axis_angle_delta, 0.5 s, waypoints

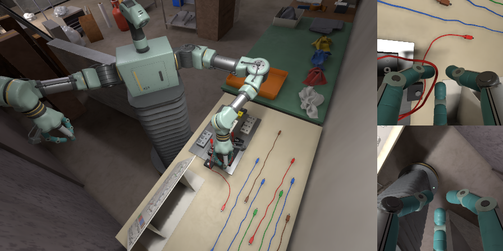R 364 -370 430, 0 0 -100, -65 -76 0, 23, tips 0 -20 147, 17 9 146, -17 9 146. L 554 228 150, 43 -8 -90, 89 -17 43, 20, tips 0 18 147, 15 -9 146, -16 -9 147. Base. Camera 857 47 947, -59 8 -80, 27 96 -10

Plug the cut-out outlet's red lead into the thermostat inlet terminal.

right position: 0.0 -0.1 -0.2; rotation: 0.63 -0.39 -0.67 0.9; gripper: 2.3; thumb: 0.0 0.0 0.0; index: 0.0 0.0 0.0; middle: 0.0 0.0 0.0
left position: 6.7 -1.4 -2.5; rotation: -0.19 -0.46 -0.87 25.0; gripper: 1.9; thumb: 0.0 0.0 0.0; index: 0.0 0.1 0.0; middle: 0.1 0.0 0.0
base: 0.1 0.0 0.0
